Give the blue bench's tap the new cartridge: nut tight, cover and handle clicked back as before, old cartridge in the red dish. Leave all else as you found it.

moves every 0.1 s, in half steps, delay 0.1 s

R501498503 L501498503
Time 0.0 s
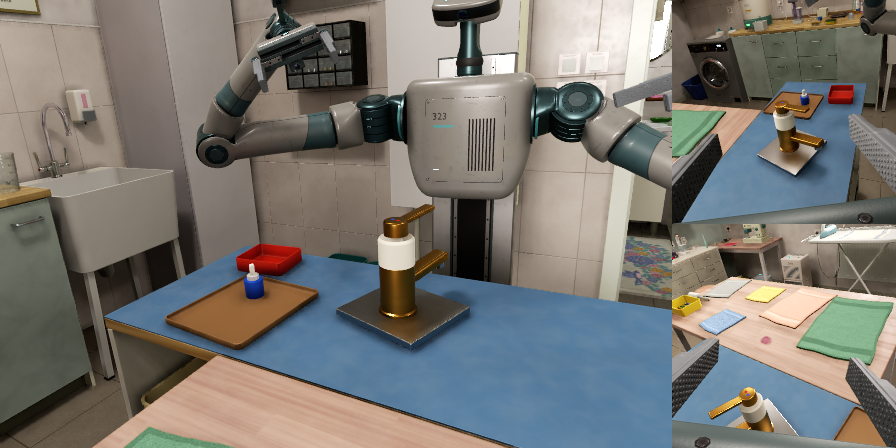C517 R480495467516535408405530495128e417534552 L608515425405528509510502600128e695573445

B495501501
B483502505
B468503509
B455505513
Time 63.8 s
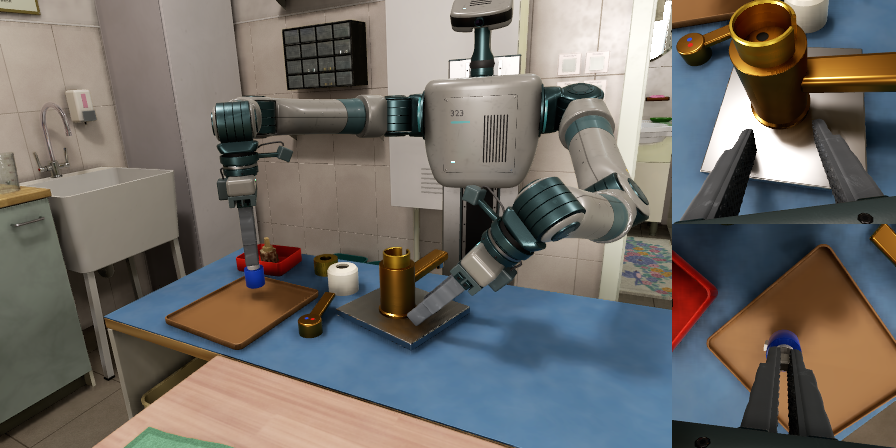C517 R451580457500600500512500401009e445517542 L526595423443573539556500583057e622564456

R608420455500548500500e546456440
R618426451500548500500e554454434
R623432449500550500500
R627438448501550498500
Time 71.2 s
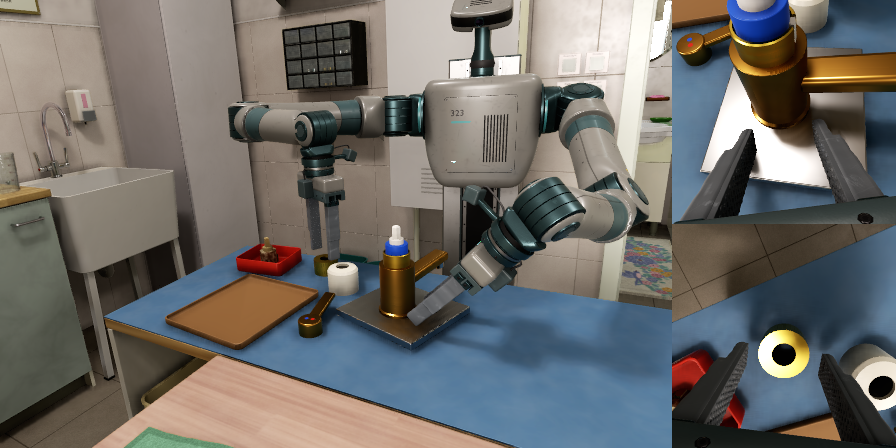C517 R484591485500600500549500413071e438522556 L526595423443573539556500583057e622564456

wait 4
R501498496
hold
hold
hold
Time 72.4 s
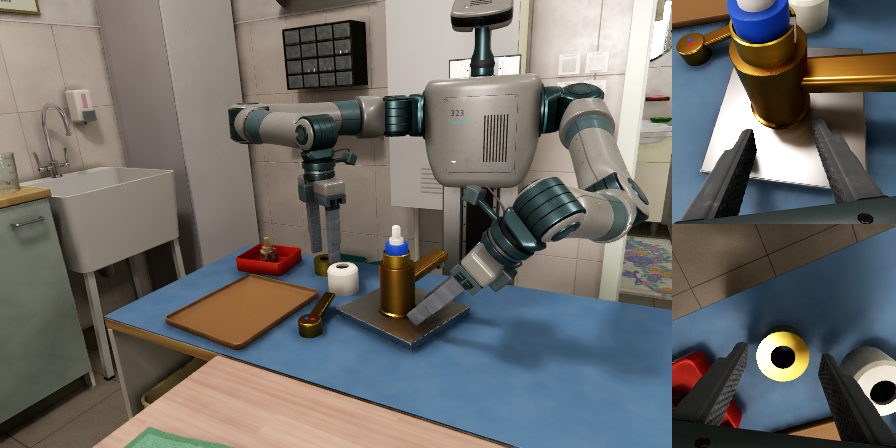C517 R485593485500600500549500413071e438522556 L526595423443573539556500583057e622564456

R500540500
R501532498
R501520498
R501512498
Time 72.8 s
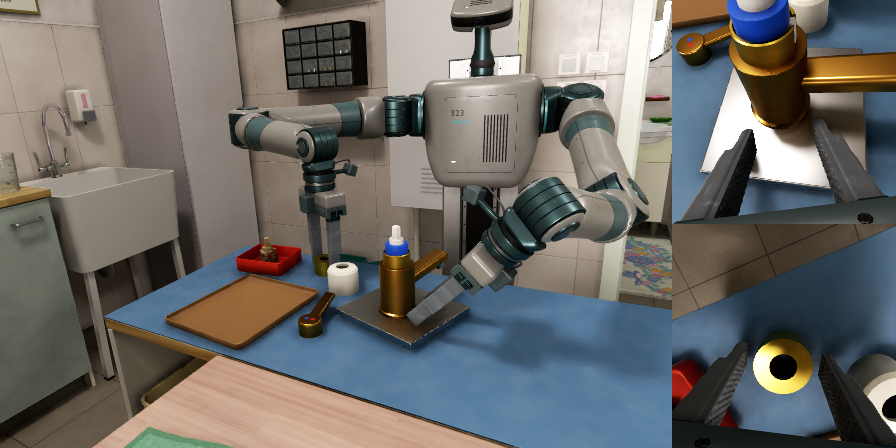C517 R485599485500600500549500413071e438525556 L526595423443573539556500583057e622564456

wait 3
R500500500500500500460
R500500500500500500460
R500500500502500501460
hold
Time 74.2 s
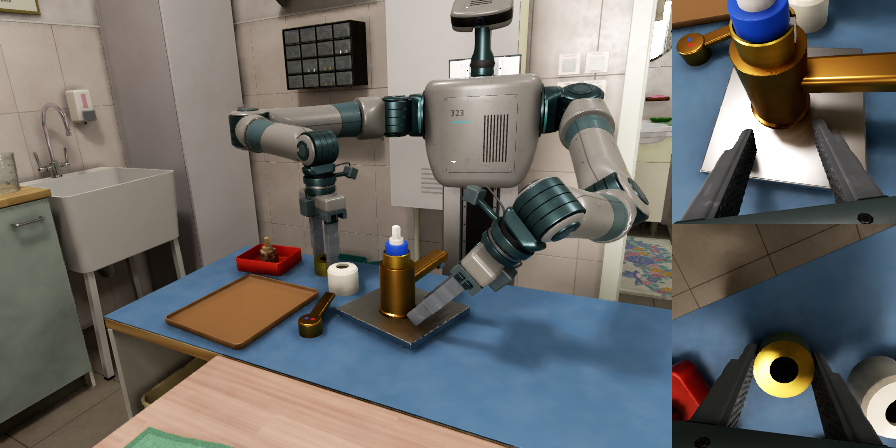C517 R484600485500600500549500413052e439526555 L526595423443573539556500583057e622564456

R508440490500482500500e506466489
R514418477501468498500
R526404456500458500500
R535400440500452500500
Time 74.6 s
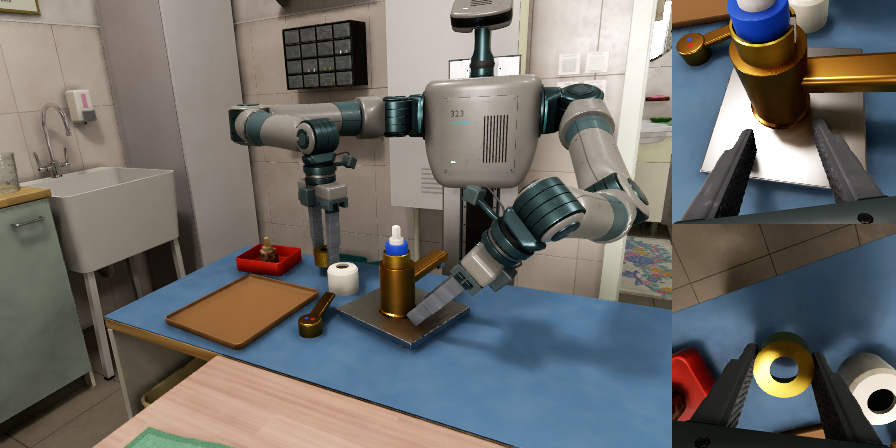C517 R485592483500600500556500417052e439522554 L526595423443573539556500583057e622564456

R543402428500448500500
R547406423500448500500
R549408417500448500500
R550414416500448500500
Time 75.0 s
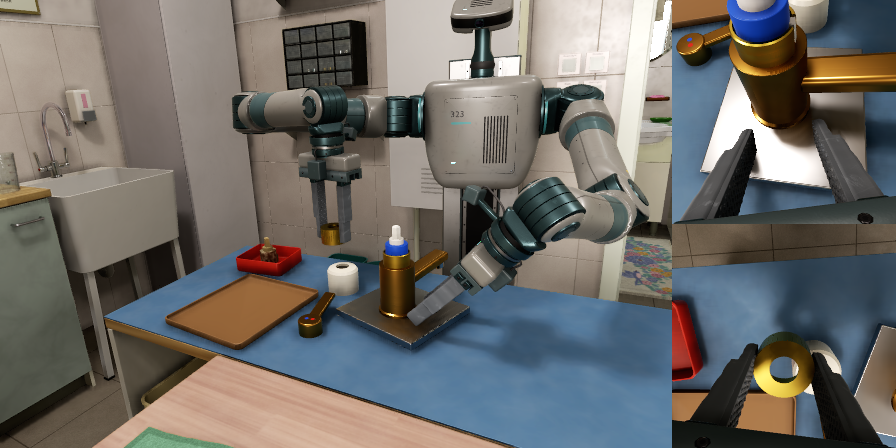C517 R491576473500600500576500435052e445515543 L526595423443573539556500583057e622565456

R553420412500448500500
R554428411500448500500e568462418
R557436407500448500500e578462413
R559444402498448499500e585466413
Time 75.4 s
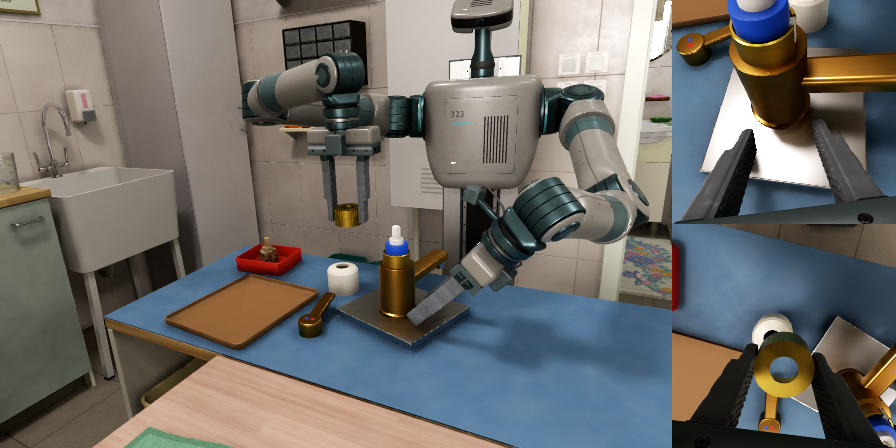C517 R499563459500600501592500460052e454509530 L526595423443573539556500583057e622565456

R562454399498448499500
R563464395497448501500
R559478400497448501500
R554496409497450501500
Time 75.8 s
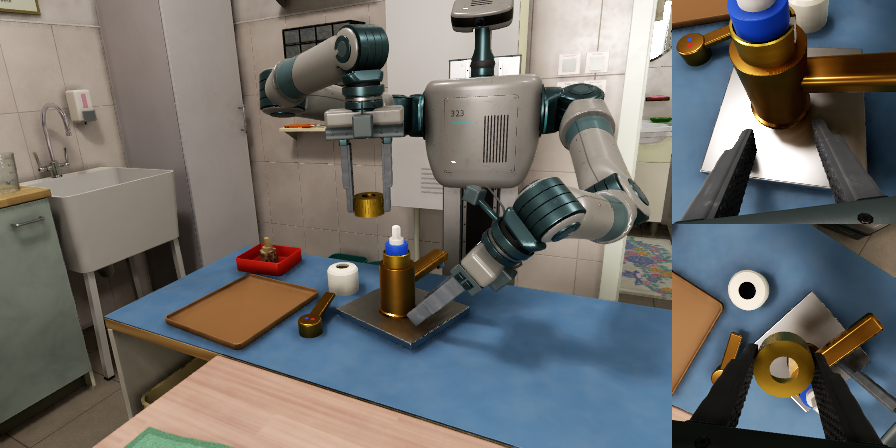C517 R508555443501600501599499488052e468504516 L526595423443573539556500583057e622564456

R542524428498452499500
R528546448498456499500
R514556471498466499500
R507552486500478500500
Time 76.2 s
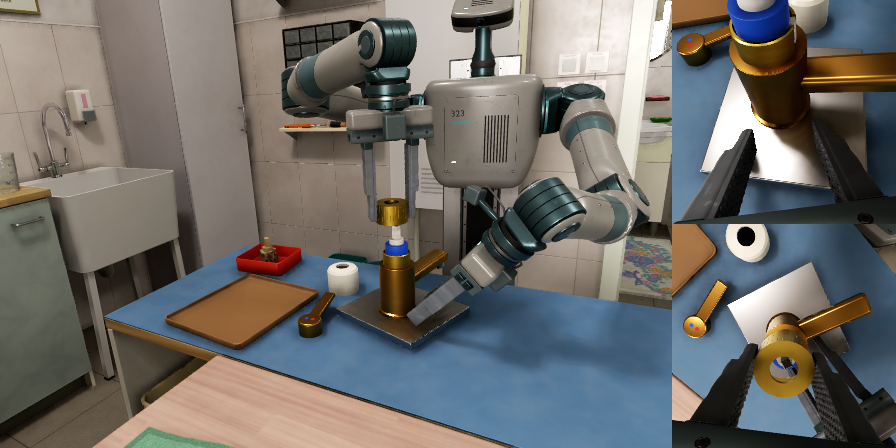C517 R516557431500600501599500515052e480505506 L526595423443572539556500583057e622564456

R502536494500488500500
hold
hold
hold
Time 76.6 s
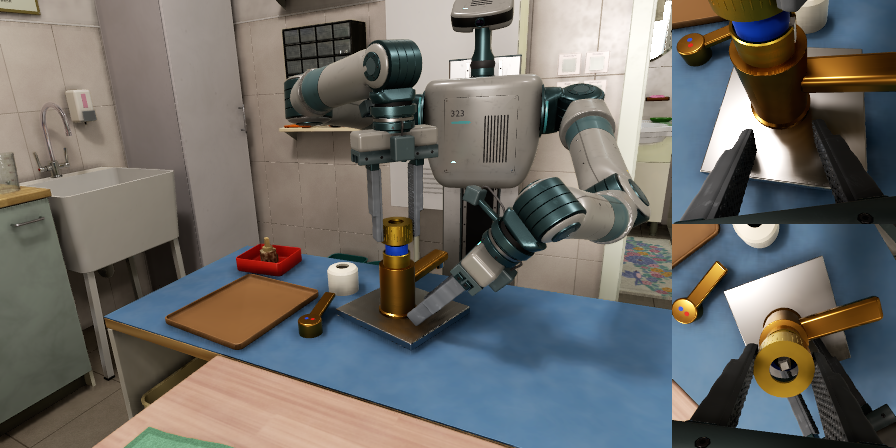C517 R517564429500600501597500524052e481509504 L526595423443573539556500583057e622564456

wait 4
R497500501
hold
hold
hold
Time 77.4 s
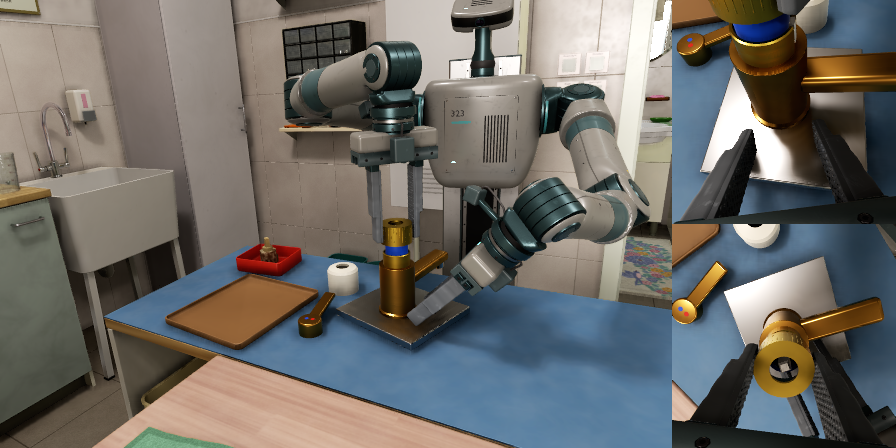C517 R517564429500600501597500525052e481509505 L526595423443573539556500583057e622564456

R500500500
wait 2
R502504501
R502510501
R502516501
R500522500498500499500
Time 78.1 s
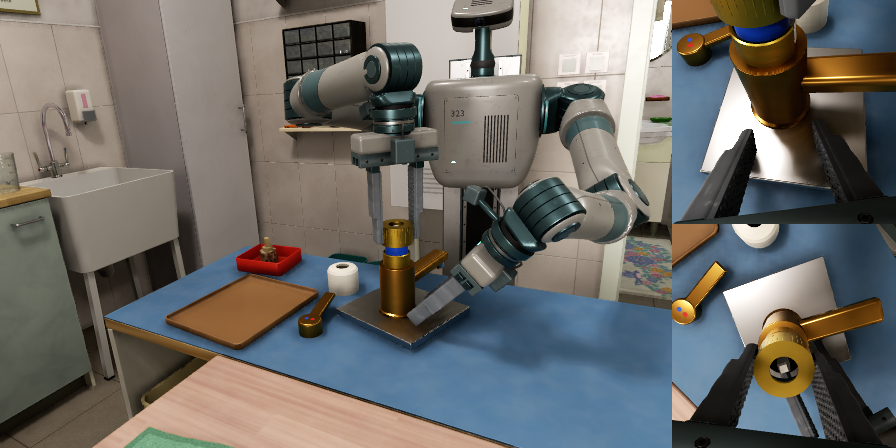C517 R517565429500600501597500525052e481509505 L526595423443573539556500583057e622564456

R500526500
R499530502
R497530501
R498526499
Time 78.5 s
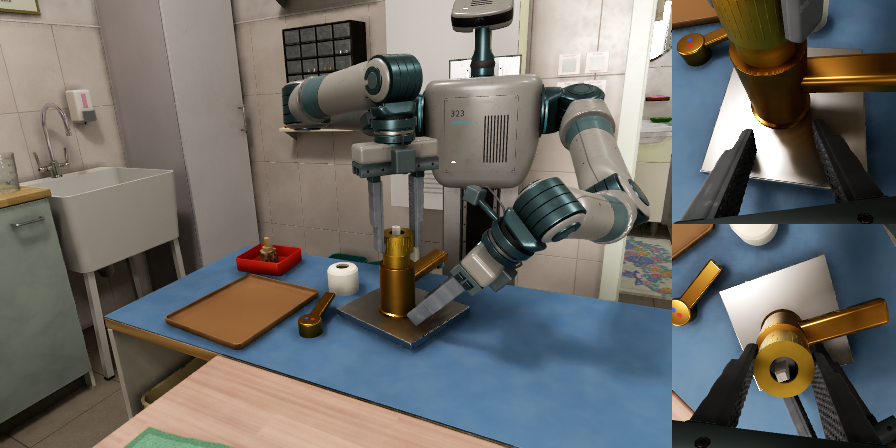C517 R517569429500600500597500524052e480512505 L526595423443573539556500583057e622564456

hold
R502510501
hold
hold
R502510501500546500500
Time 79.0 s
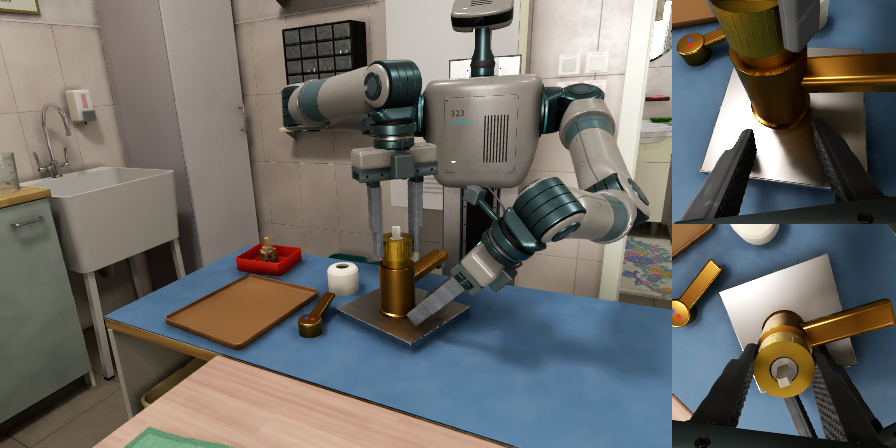C517 R517571429500600500597500524052e479513505 L526595423443573539556500583057e622564456

R502510501500592500500
R502510501501628498500
R502510501501642498500e503496497
R502510501501648498500e503494499
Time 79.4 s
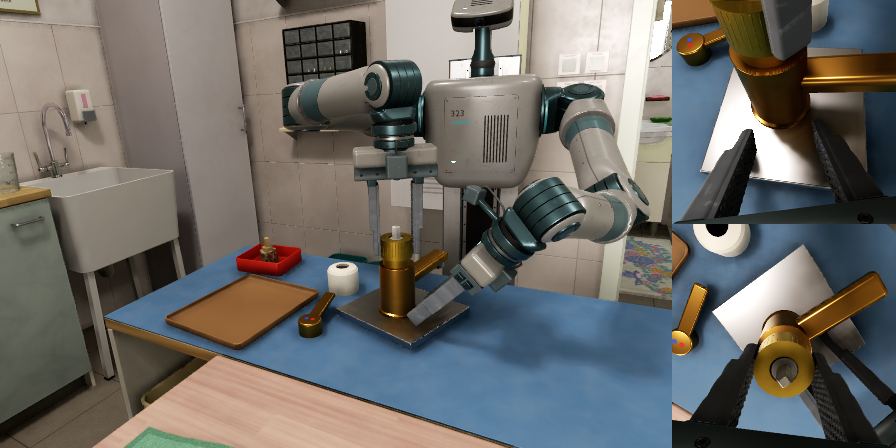C517 R517571429500600500599500488052e479512505 L526595423443573539556500583057e622564456

R502510501501650498500
R502510501501652498500
R502510501500652500500
R502510501500652500500
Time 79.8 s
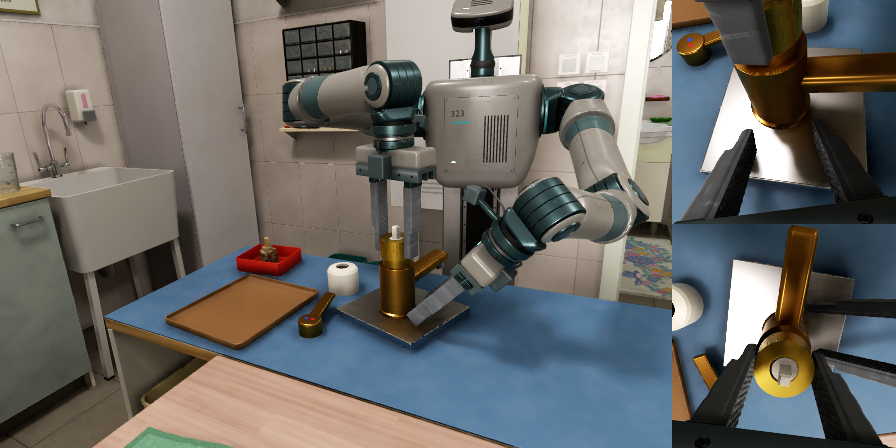C517 R517571429500600500559500419052e480511505 L526595423443573539556500583057e622564456

R502510501500652500500
R502510501500652500500
R502510501500652500500
R503510499500650500500
